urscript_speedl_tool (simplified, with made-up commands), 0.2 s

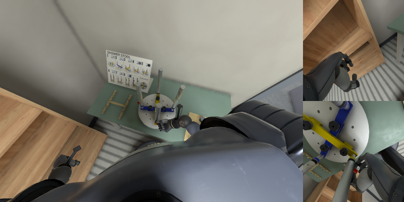R 23 689 195, -96 25 11, 25 97 -1, 3, tips 16 34 105, 18 61 109, 7 45 63, -10 43 56, -22 42 51. L -456 688 -27, 0 100 0, 94 0 -34, 14, tips 17 -27 106, 17 -67 108, 6 -44 74, -10 -40 66, -21 -39 60. Base. Head -20 62. Camera 821, 0 88 47, 100 0 0

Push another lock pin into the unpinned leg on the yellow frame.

right: speedl(in_tool([0.000, 0.000, 0.000, 0.00, 0.00, 0.00]), a=5)
right: rq_move(233)
right: set_thumb([-0.001, -0.019, 0.001])
right: set_index([-0.001, 0.017, -0.002])
right: set_middle([0.000, 0.000, 0.000])
right: set_ring([0.000, 0.000, 0.000])
right: set_little([0.000, 0.000, 0.000])
left: speedl(in_tool([0.000, 0.000, 0.000, 0.00, 0.00, 0.00]), a=5)
left: rq_move(219)
left: set_thumb([0.000, 0.000, 0.000])
left: set_index([0.000, 0.000, 0.000])
left: set_middle([0.000, 0.000, 0.000])
left: set_ring([0.000, 0.000, 0.000])
left: set_little([0.000, 0.000, 0.000])
set_base([0.000, 0.000, 0.00])
set_head([0.00, 0.00])
